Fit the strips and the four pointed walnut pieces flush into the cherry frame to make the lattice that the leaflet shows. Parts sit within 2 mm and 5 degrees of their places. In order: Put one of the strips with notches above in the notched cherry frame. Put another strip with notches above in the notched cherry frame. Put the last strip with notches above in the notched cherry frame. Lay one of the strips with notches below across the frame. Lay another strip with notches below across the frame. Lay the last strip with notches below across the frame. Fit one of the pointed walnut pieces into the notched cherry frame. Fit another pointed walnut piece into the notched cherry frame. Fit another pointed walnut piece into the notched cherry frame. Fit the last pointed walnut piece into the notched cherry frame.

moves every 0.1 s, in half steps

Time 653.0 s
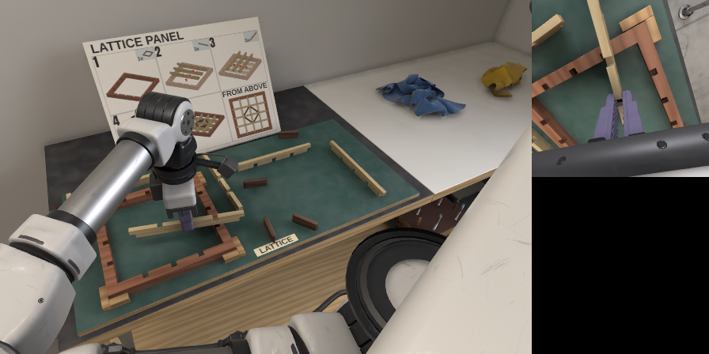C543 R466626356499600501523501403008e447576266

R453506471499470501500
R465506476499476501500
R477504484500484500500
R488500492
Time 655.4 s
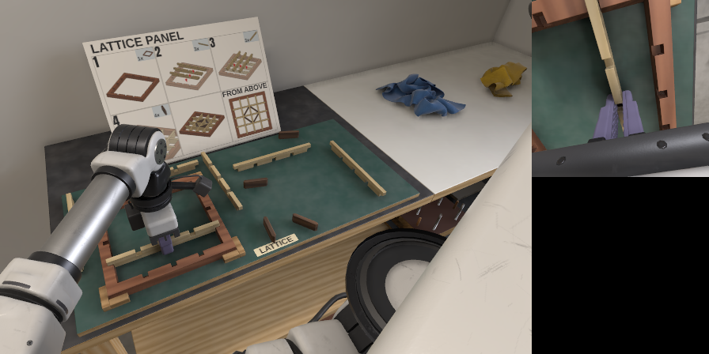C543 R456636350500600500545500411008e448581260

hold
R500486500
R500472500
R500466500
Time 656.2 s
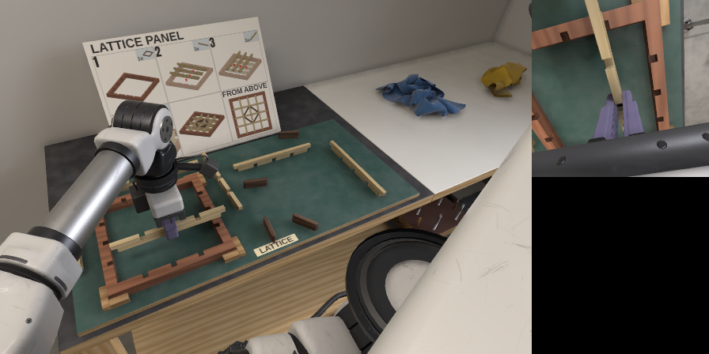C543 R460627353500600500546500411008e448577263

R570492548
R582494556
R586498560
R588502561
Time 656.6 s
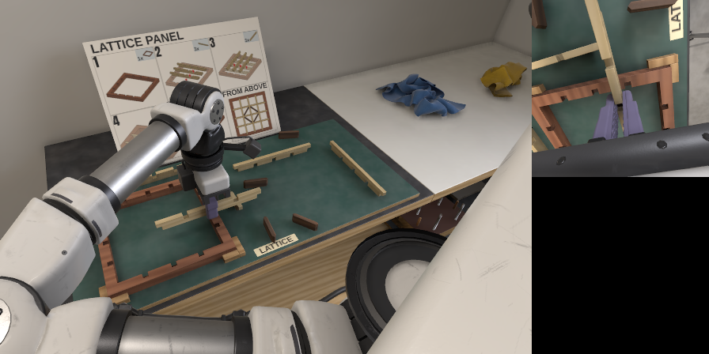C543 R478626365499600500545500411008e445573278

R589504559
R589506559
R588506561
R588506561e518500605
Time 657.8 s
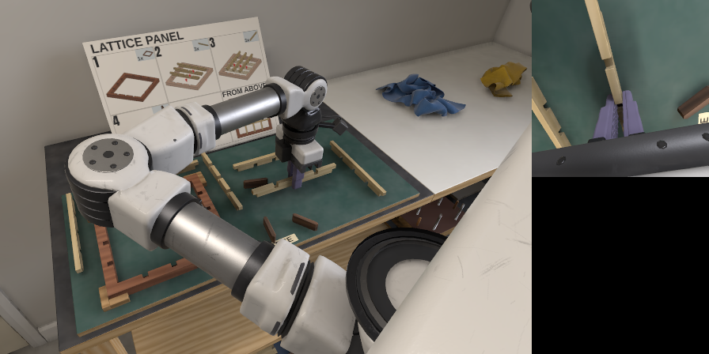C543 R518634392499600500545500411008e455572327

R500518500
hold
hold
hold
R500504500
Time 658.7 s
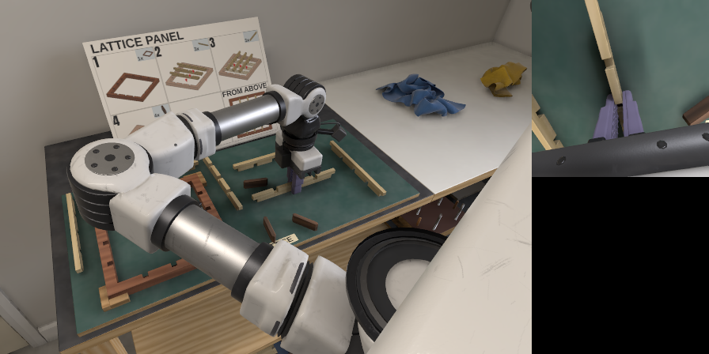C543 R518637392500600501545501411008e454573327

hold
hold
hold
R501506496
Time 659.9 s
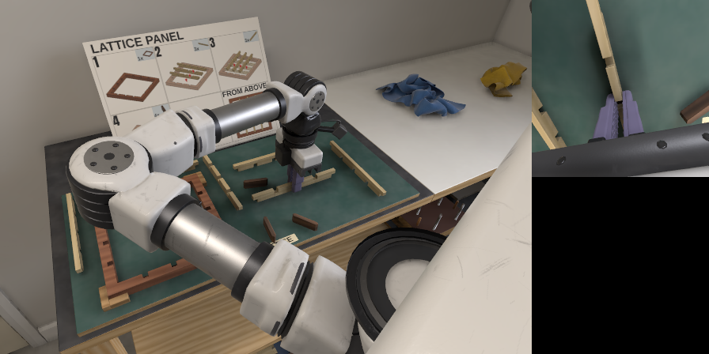C543 R518635392500600500545501411008e454573327

R500476500
R500464500
R499458499
R487462491
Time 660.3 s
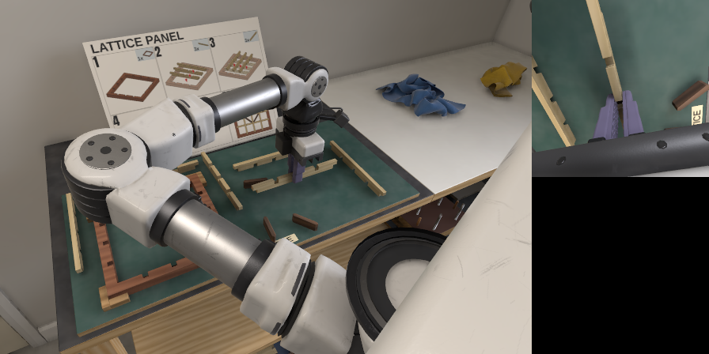C543 R517627392499600501545501410008e455569326

R469472480
R447478466
R430482452
R418488444
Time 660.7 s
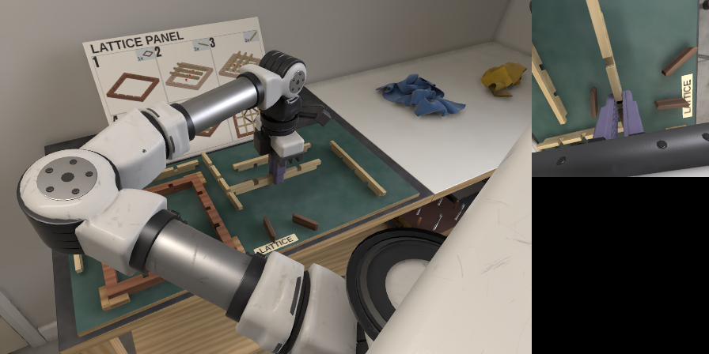C543 R505623383499600501545501410008e450568314

R414494440
R412500439
R412504439
R411508441
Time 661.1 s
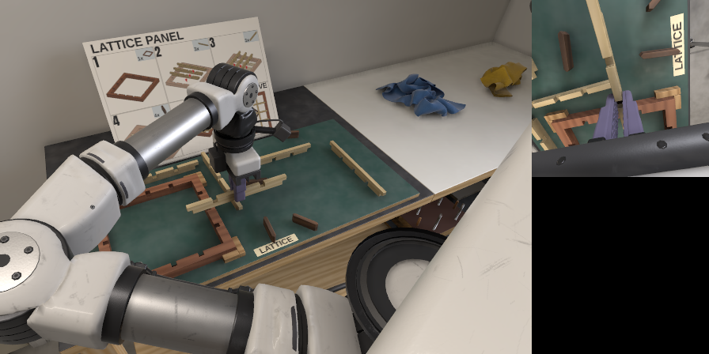C543 R486623370500600501545501410008e445570292

R411510441
R412512439e501528409
R414514440
R418514444
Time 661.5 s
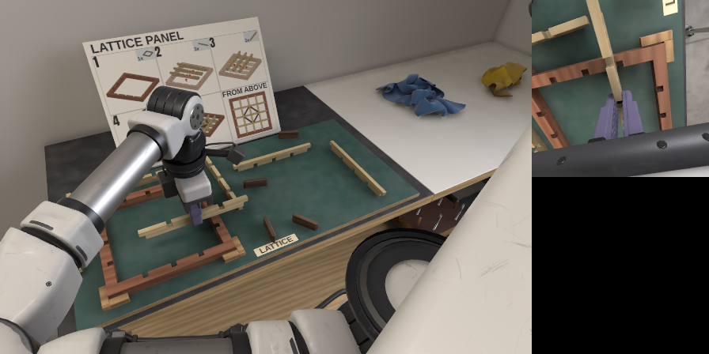C543 R467626357500600500545501410008e446576271

R427510450
R443508462
R462506474
R481504488
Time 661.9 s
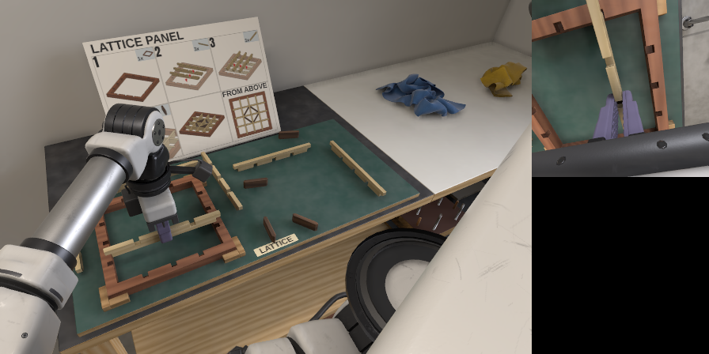C543 R456627350500600500545500410008e448579260

hold
R500500500
hold
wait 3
R500508500
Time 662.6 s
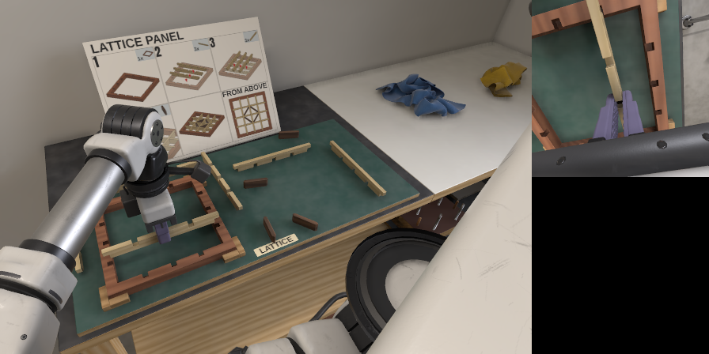C543 R456627350499600500545500411008e448579260

R500516500500498500500
R500516500
R500512500
R500512500
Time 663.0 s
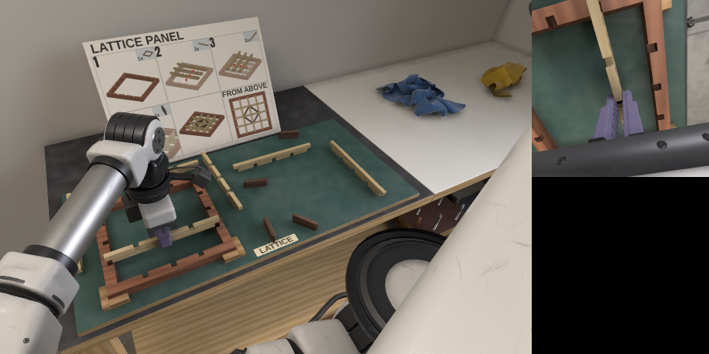C543 R456630350499600500545500411008e448580260

R500512500
R500512500
R500510500
R500506500
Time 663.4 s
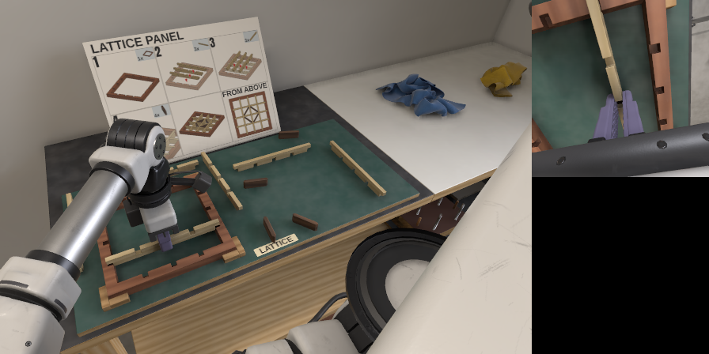C543 R456633350499600500545500411008e448581260

hold
R500502500
hold
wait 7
R500502500
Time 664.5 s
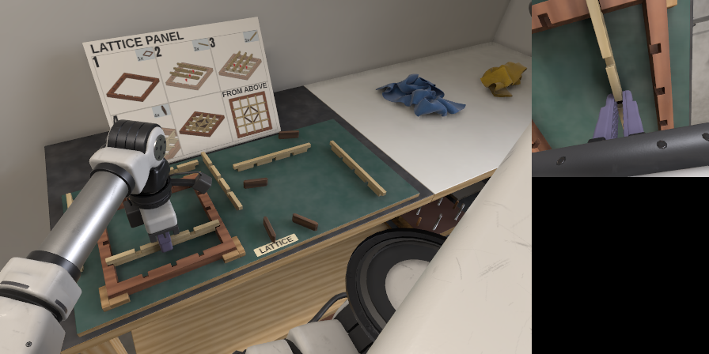C543 R456633350499600500545500411008e448582260

R500504500
R500506500
R500506500
hold
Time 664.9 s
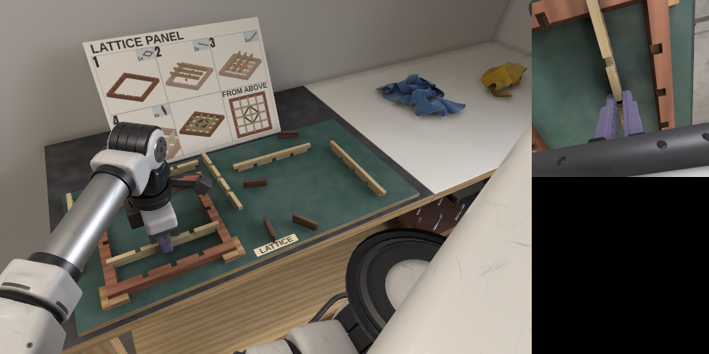C543 R456635350499600500545500411008e448582260

hold
hold
R501504499
R501508499
R500510500
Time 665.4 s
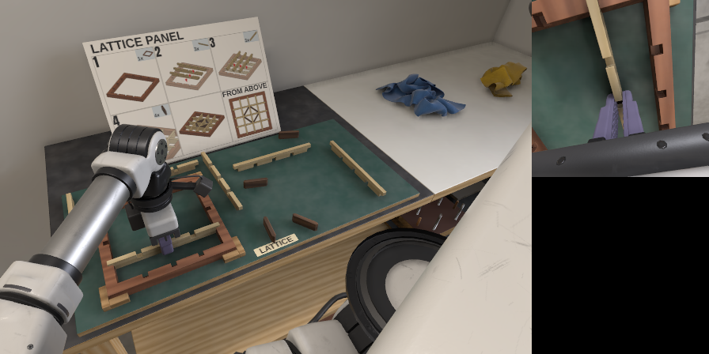C543 R456635350499600500545501411008e448583259

R500510500
hold
hold
hold
R500504500499500499510
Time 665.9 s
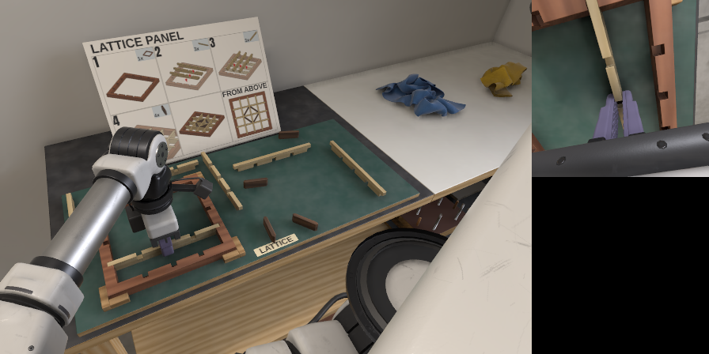C543 R456636350499600500545501411008e448583259

R500504500499500499508
hold
hold
hold
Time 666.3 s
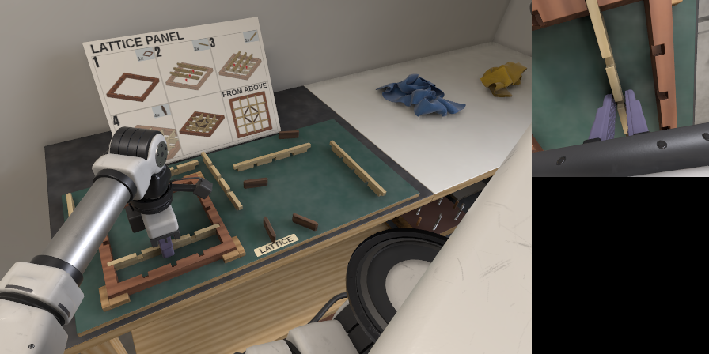C543 R456637350500600500545500411016e448583260

hold
R500488500
R500468500
R502462504500496500506
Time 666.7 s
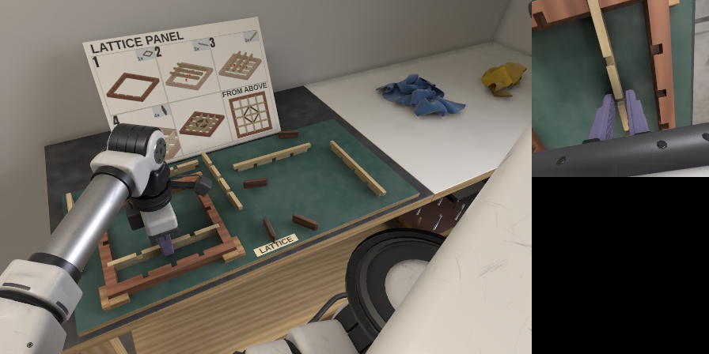C543 R456634350500600500545500411016e448582260

R505470510500490500500
R508478518500484500500
R511482526500474500500
R514482532500468500500
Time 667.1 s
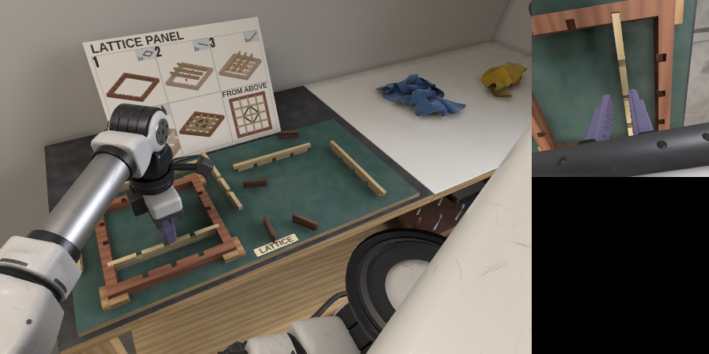C543 R457628353500600500556500417022e447578264

R516486536500466500500
R515490538500464500500
R515492538500462500500
R517494537501462501500
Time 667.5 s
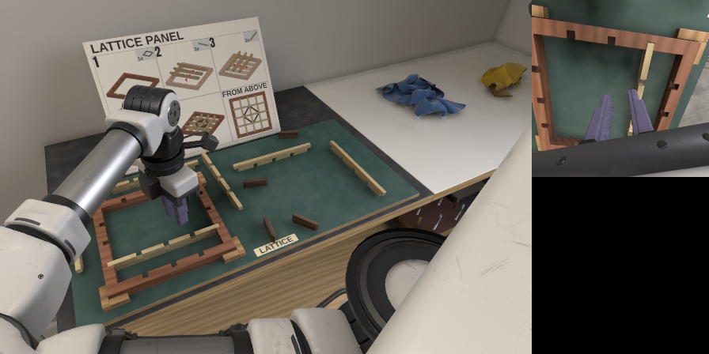C543 R460626360500600500574500433022e446574272

R517496537501464501500
R515498538500464500500
R515498538500464500500
R516500539500462500500
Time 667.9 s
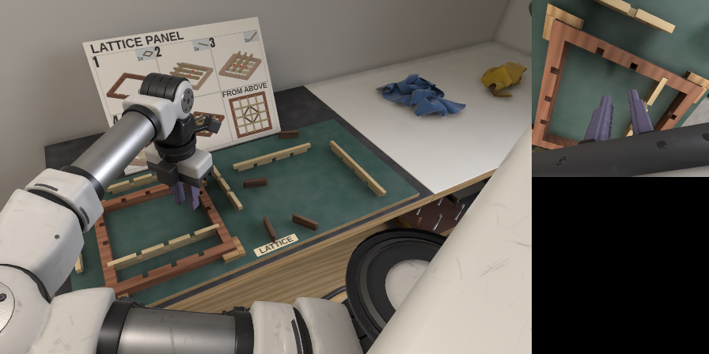C543 R464625370499600500591500459022e445571281

R517500537500462500500
R516502536500464500500
R516504536500464500500
R515504538501464501500
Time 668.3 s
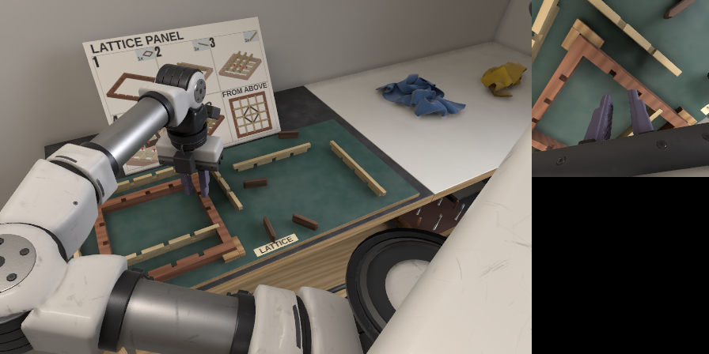C543 R467625377500600499599500483022e446568290

R516504539501464501500
R516502539500462500500
R516504536500462500500e505500539
R516504536500464500500
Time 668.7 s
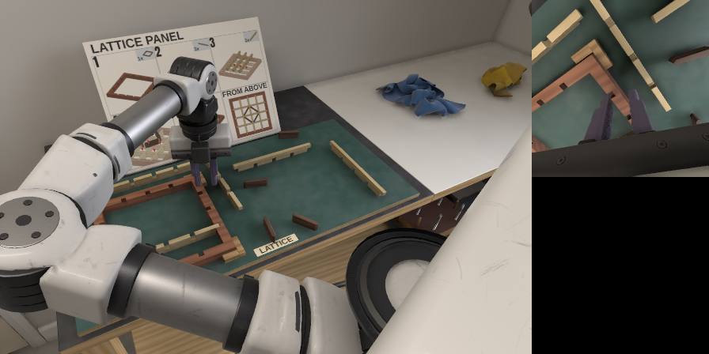C543 R471626386499600499599501515022e447567299

R517506537500464500500
R516504536501464501500
R513504533501466501500
R510502528501472499500
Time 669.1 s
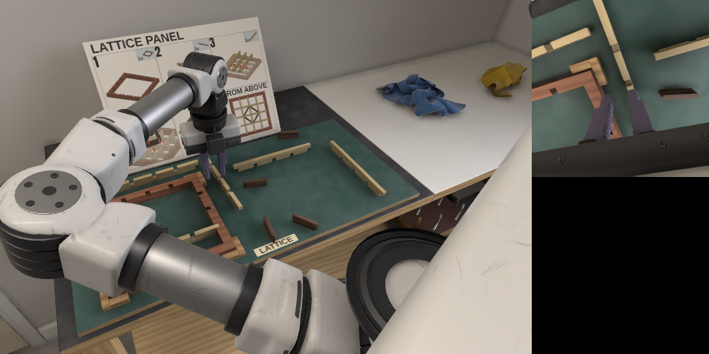C543 R474627394499600500591501541022e449566307

R509502519501482499500
R506502511500490500500
hold
hold
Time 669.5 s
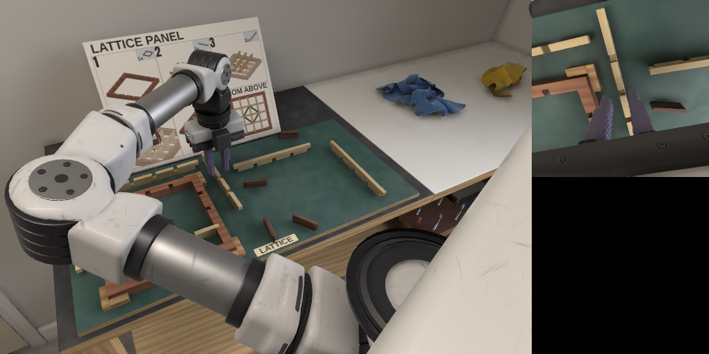C543 R476628397500600500587500549022e450566310

R500500500
hold
hold
R501516499
R504534498
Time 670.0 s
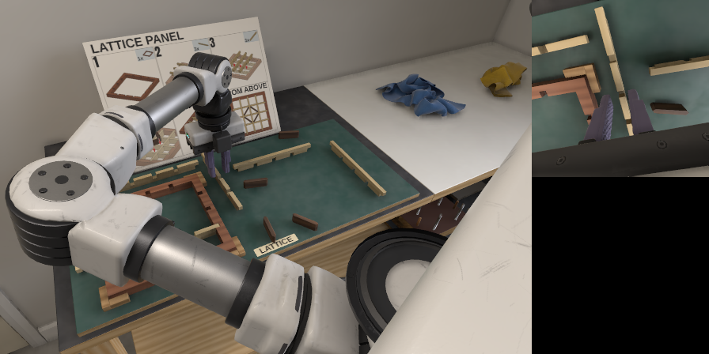C543 R476630396500600500587500549022e449566310

R503538500
R503530500
R501516499
hold
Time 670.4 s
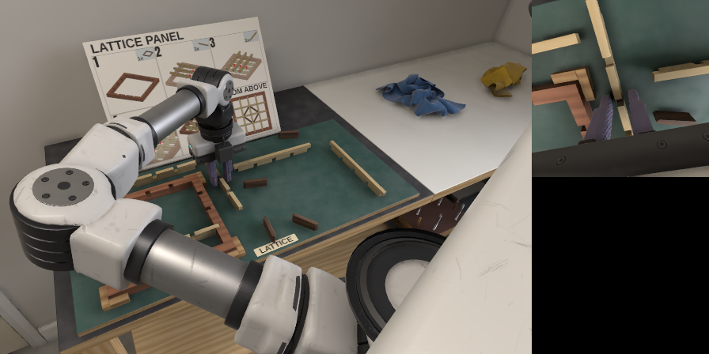C543 R477635396500600500587500549022e449569311

hold
R499500501500500500478
hold
R500500500
hold
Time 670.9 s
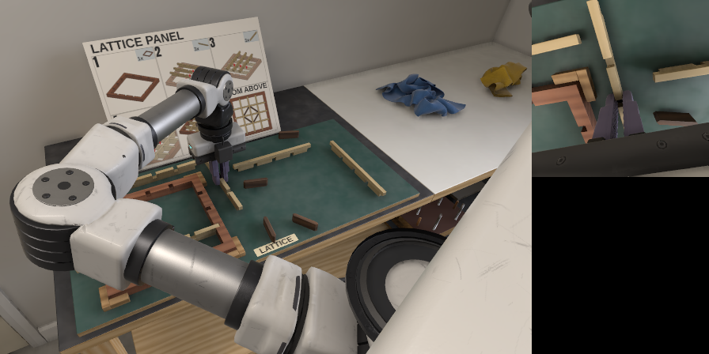C543 R476635396500600500587500549009e449569311

hold
hold
R500498500
R500490500
R500478500
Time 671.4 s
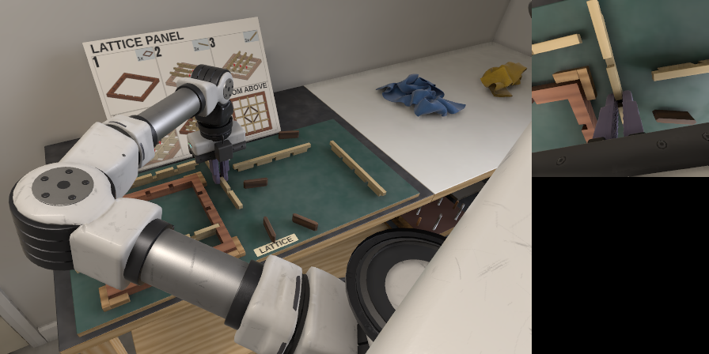C543 R476634396500600500587500549008e449569311

R500464500
R499458499500498500500
R497466494500494500500
R492478488500488500500
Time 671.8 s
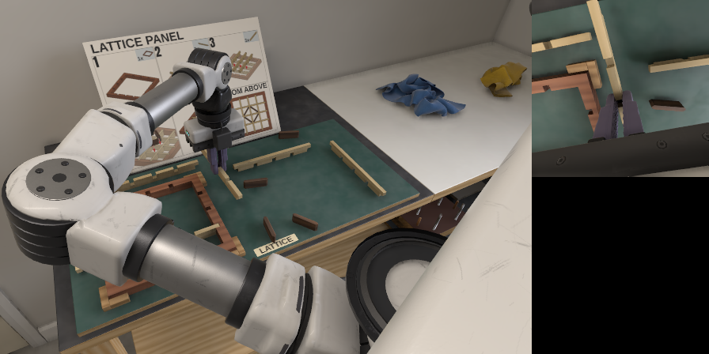C543 R476626395500600500585500552008e450565309

R486486482501478499500
R483488477500470500500
R479490473500464500500
R477492469500462500500
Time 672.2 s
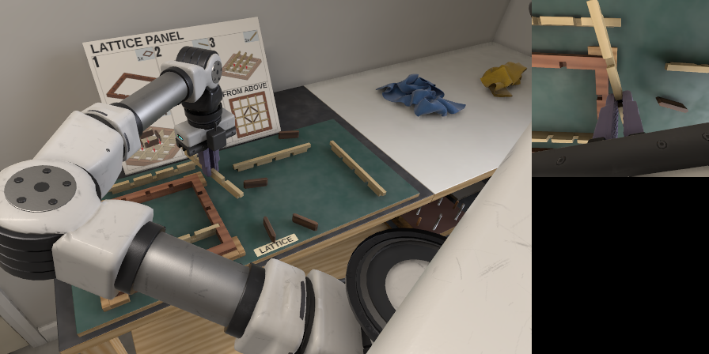C543 R472624390500600500571500571008e449562303

R477496469500462500500
R477498469500462500500
R477502469500462500500
R477502469500462500500
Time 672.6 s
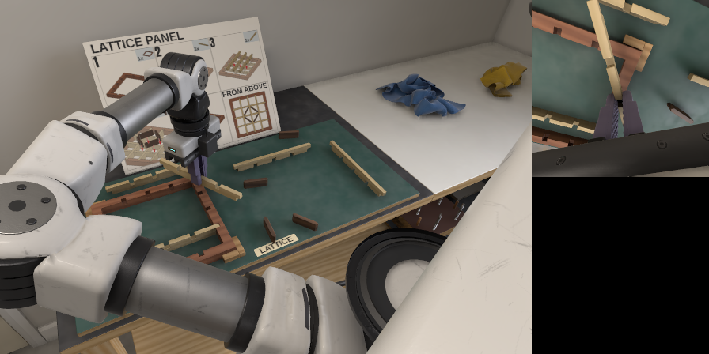C543 R468623384500600501551500586008e449560295

R476502470499462499500
R477504469499464499500e497502468
R477506469500464500500e490524467
R477506469500462500500e490528467
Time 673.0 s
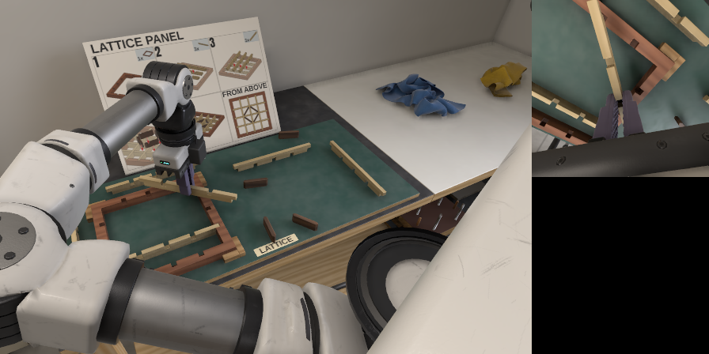C543 R462624376500600500521500598008e448561288

R477508469499462501500e497512468
R479508470499462501500
R477506469500462500500
R477506469500462500500
